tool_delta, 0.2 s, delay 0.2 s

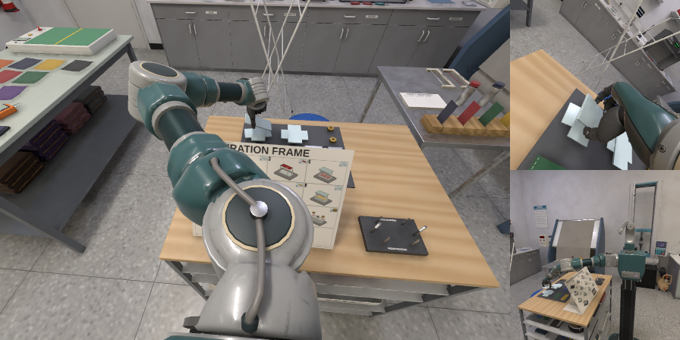R -5 541 714, 3 100 7, 1 -7 100, 34, tips 14 13 124, 16 80 125, 6 44 64, -10 41 57, -22 41 51. Base. Head -86 50. Camera 639, 0 77 64, 100 0 0

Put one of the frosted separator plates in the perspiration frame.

R430463440483494502485t503526495i502474495m500501499r499502499l500501499 B500500500 E501500
